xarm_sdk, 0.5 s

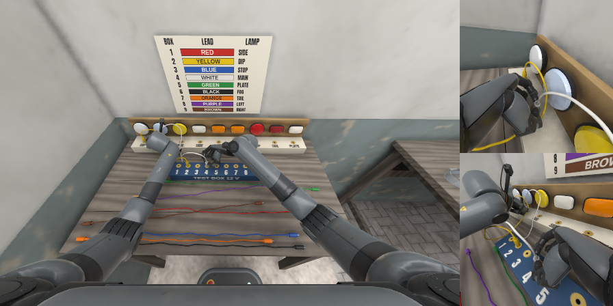R 560 107 65, -42 58 -70, 86 49 -11, 1, tips 15 35 107, 25 60 110, 6 45 63, -14 43 56. L 725 360 56, 68 -17 -71, -10 -98 14, 1, tips 16 -34 107, 25 -59 109, 6 -43 69, -13 -42 60. Base. Head 0 49. Camera 129 0 630, 66 0 -75, 0 -100 0
right.set_servo_cartesian([559.7, 107.4, 64.9, -171.2, -45.0, 113.5])
right.set_gripper_position(9)
right.move_thumb(14.7, 34.9, 106.7)
right.move_index(25.1, 59.7, 109.5)
right.move_middle(5.6, 45.2, 63.3)
right.move_ring(-13.6, 43.4, 56.3)
left.set_servo_cartesian([724.6, 359.6, 56.1, 168.7, -43.2, 2.0])
left.set_gripper_position(6)
left.move_thumb(15.9, -34.0, 106.8)
left.move_index(25.0, -58.9, 108.5)
left.move_middle(5.6, -43.4, 69.0)
left.move_ring(-13.4, -41.5, 60.5)
base.move(0.0, 0.0, 0.0)
head.move(0.0, 48.7)

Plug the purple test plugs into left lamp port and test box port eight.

right.set_servo_cartesian([571.0, 75.9, 110.2, -171.2, -42.6, 112.5])
right.set_gripper_position(97)
right.move_thumb(16.2, 28.3, 107.2)
right.move_index(25.2, 65.8, 108.4)
right.move_middle(5.6, 45.1, 69.7)
right.move_ring(-13.6, 40.2, 62.6)
left.set_servo_cartesian([686.9, 368.7, 105.2, 171.6, -41.3, -1.7])
left.set_gripper_position(97)
left.move_thumb(17.1, -26.9, 107.2)
left.move_index(25.4, -65.6, 108.9)
left.move_middle(5.6, -43.5, 75.2)
left.move_ring(-13.4, -40.7, 66.6)
head.move(0.1, 48.7)
